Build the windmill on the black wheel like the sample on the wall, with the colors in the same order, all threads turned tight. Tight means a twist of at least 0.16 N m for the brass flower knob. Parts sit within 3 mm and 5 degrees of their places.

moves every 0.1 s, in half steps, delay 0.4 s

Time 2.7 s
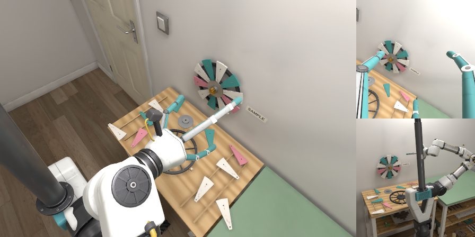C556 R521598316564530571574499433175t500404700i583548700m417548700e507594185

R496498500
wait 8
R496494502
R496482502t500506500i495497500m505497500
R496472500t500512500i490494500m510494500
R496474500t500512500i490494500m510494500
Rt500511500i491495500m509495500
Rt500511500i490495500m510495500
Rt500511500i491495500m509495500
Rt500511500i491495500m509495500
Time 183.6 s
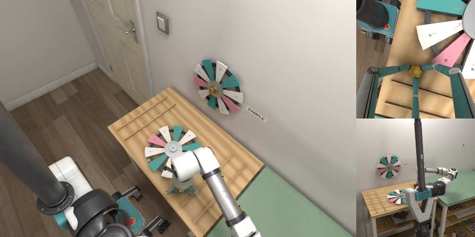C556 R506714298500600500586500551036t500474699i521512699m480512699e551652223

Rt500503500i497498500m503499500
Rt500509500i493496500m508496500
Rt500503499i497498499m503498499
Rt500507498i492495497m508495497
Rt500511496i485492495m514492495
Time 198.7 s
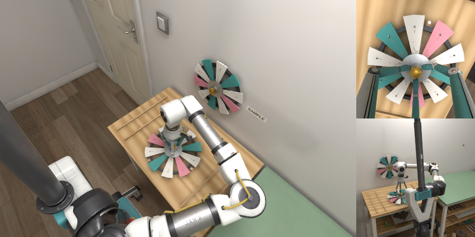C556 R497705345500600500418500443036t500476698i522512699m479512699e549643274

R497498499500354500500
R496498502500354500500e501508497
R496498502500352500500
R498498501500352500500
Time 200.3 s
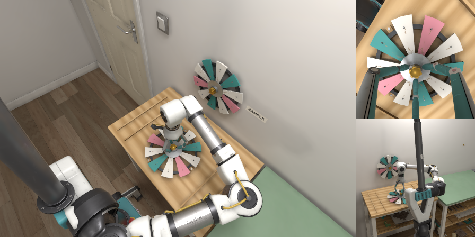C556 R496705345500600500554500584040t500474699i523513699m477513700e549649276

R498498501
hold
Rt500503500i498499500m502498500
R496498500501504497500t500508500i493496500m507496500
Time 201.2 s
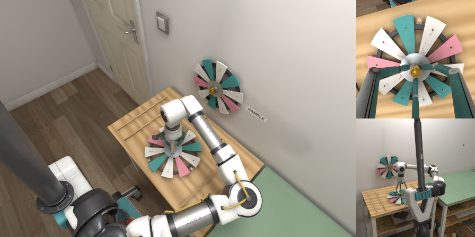C556 R496705345500600500503500600034t500477699i521512699m480512700e549649275

R497498499500648500500t500507498i491496497e503492492
R498498501500648500500m508493497
R498498501500648500500
R498498501502648499500
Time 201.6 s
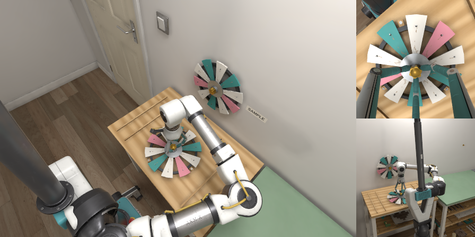C556 R496705345500600500549500587029t500479699i518510699m483511699e548649276

R497498499502648499500
R497498499502648499500
R498498501500648500500e502492495
R498498501500648500500
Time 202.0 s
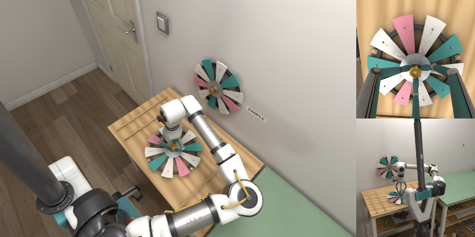C556 R496705345500600500598500517029t500479699i518510699m483511699e548647276

R498498501500648500500
R498498501500648500500
R498498501502648499500
R498498501500648500500e500488496
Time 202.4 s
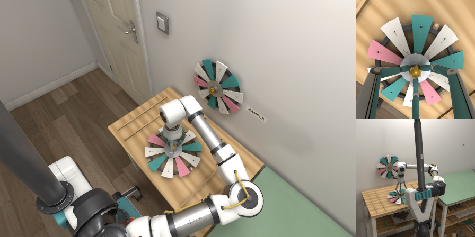C556 R496706345500600500576500435029t500479699i518510699m482510699e549646275

R498498501500648500500i491496498m510492497
R498498501500648500500t500509498i490495497m511491496
R497498499500648500500i488493496m512490495
R497498499500646500500t500510497i487493496m513490495
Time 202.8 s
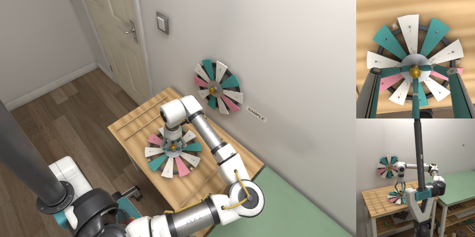C556 R496706345500600500497500400029t500479699i518510699m482511699e549645275

R497498499500646500500t500508498i489494497m511491496
R498498501500648500500t500506499i492495498m509492497e500488496
R498498501500648500500
R498498501500640500500
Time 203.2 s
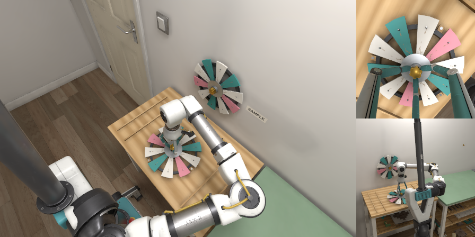C556 R496706345500600500420500439028t500480699i518511699m482511699e549643274

R497498499500598500500t500507498i490495497
R497498499500552500500t500509497i488495496m510491496
Rt500510497i487494496m511491496
Rt500508498i489495497m510492497
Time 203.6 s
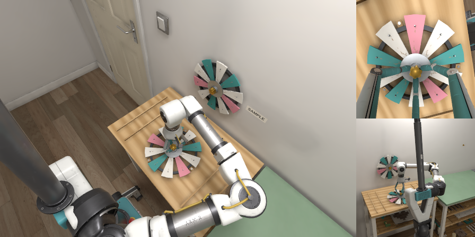C556 R496706345500600500403500523029t500479699i518511699m483511699e549641274

Rt500506498i491495497m508492497
Rt500505499i493496498m506494498
R498498501500494500500t500502499i498499499m502498499
R498498501500484500500t500499500i501500500m500501500
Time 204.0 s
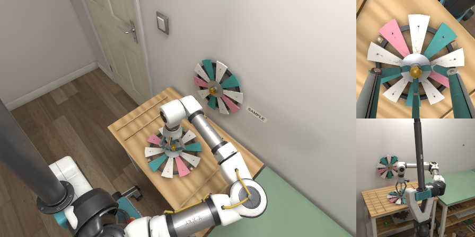C556 R496706345500600500422500562028t500480699i518511699m483511699e549640274

R498498501499446498500i501501500m499501500
R497498499499404498500t500498500i501501500m499501500
R496498500499374498500t500498500i502501500m498501500
R497498499500364500500t500497500i503501500m497502500e501510497
R497498499500360500500
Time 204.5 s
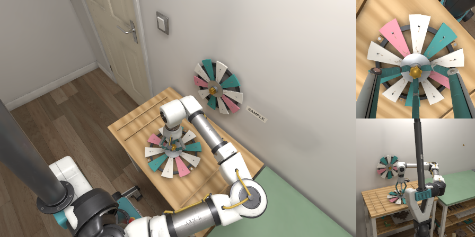C556 R496706345500600500420500560030t500479699i519512699m482511699e549640274

R498498501500360500500t500498500m498501500
R497500499500360500500
R498498501500360500500t500499500i501500500m499500500
R497498499499360498500e502508499
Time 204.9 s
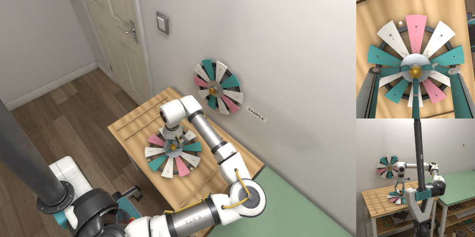C556 R496706345500600500400500499036t500476699i521513699m479512699e549642274

R496498500499360498500
R496498500499360498500
R496498500500360500500
R498498501500360500500
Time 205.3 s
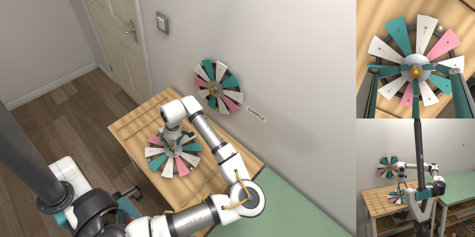C556 R496706345500600500434500425040t500474699i523514699m477513699e549644274

R498498501500360500500e502508495
R498498501500360500500
R497498499500360500500
R497498499500360500500
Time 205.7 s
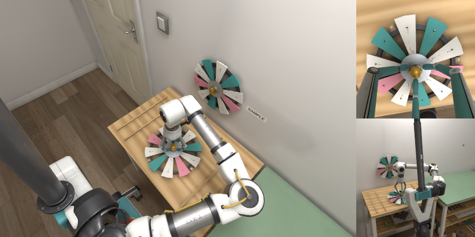C556 R496706345500600500512500401040t500474699i523514699m477513699e549645275

R497498499500360500500
R497498499500360500500e501506497
R497498499500360500500
R498496501500360500500
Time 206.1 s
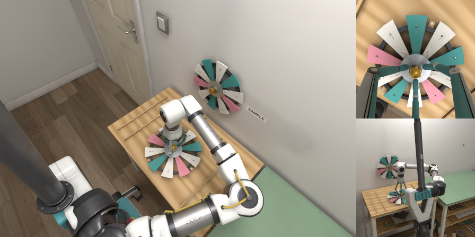C556 R496706345500600500582500443041t500474699i523514699m477513699e549646275

R498498501500360500500
R496498502500360500500
R496498500499360498500e501504497
R497498499499360498500
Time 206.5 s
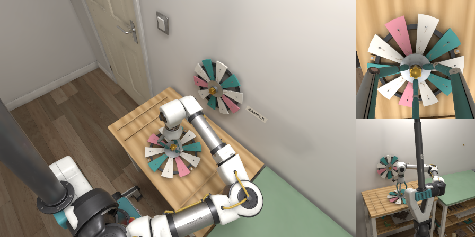C556 R496706345500600500597500524041t500474699i523514699m477513699e549647275

R497498499499368498500
R497498499500408500500
R498498501500452500500
hold
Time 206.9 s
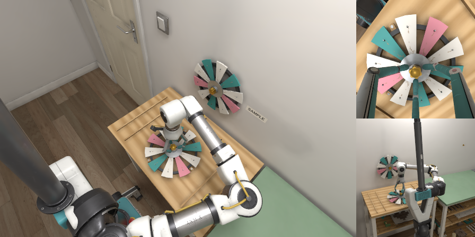C556 R496706345500600500547500588041t500474699i523514699m477513699e549649276

hold
hold
R497498499500504500500t500502500i498499500m502499500
R497498499500516500500t500507500i493496500m507496500
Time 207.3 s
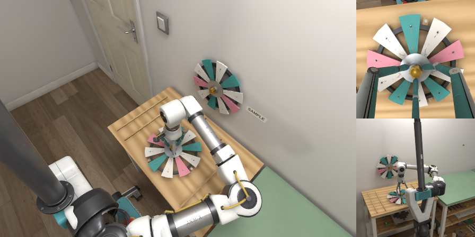C556 R496706345500600500488500599041t500474699i523514699m477513699e549649276

R497498499500554500500t500503500i499499500m501499500
R497498499500596500500t500504499i494496498m506496498
R498498501500626500500t500506498i490495497m509494497e502494495
R498498501500636500500i491495498m509495498
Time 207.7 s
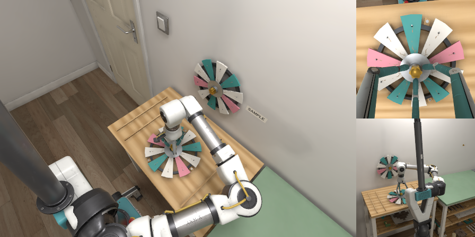C556 R496706345500600500488500599038t500475699i522513699m478513699e549649276

R497498499500640500500t500507499i490496498m509494498
R497498499500640500500m508495498
R496498500500640500500
R496498502500640500500i490497497m508494497e502492495
